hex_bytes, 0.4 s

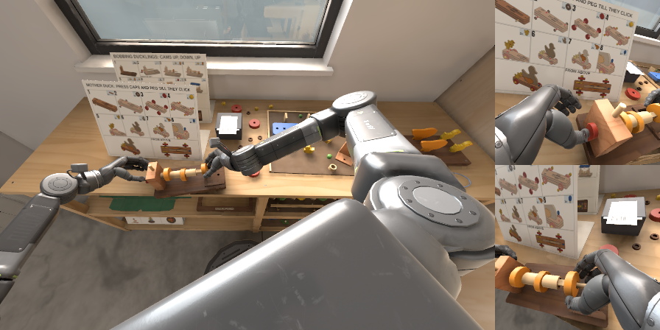R -149 532 332, -70 68 -22, -8 23 97, 43, tips 14 16 125, 21 75 125, 4 73 125, -12 67 122, -28 70 109. L -372 537 322, 74 66 12, 17 0 -99, 40, tips 15 -19 124, 21 -75 125, 4 -75 125, -12 -75 122, -27 -77 110. Base. Head -27 55. Camera 602, 1 83 55, 100 -1 0

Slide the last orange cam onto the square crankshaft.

8CA7DF8A17FD7B2817B7A80B8107F78027F28068007F380180080080080080080080080080080080080092F7EA8167FE800800800800800800800800800800800800800800800800800
